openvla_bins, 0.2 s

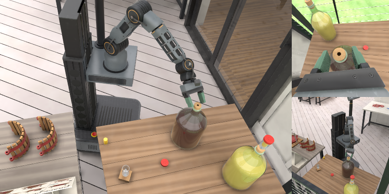R 248 28 1320, 31 95 0, -90 29 -33, 61. Base. Camera 2057, 9 -62 -78

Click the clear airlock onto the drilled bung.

97 122 127 127 135 137 164 128 128 128
